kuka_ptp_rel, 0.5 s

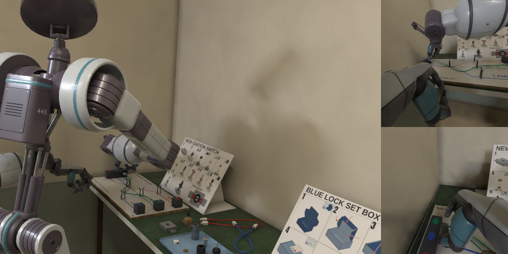R joints 69 6 -82 77 10 -78 126, 778 192 852, 32 36 -88, 77 -64 2, 12, tips 24 36 133, 26 81 135, 9 55 92. L joints -12 31 0 127 43 -44 17, 453 201 831, 14 -49 -86, -98 6 -19, 10, tips 24 -37 134, 26 -79 135, 8 -54 93. Torso joints 540. Base. Camera -975 -980 1481, 90 41 -17, 42 -91 6

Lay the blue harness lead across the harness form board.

R: PTP_REL {A1 1.03, A2 0.30, A3 -0.26, A4 1.01, A5 1.05, A6 -0.85, A7 0.08}
R: GRIP(11.7)
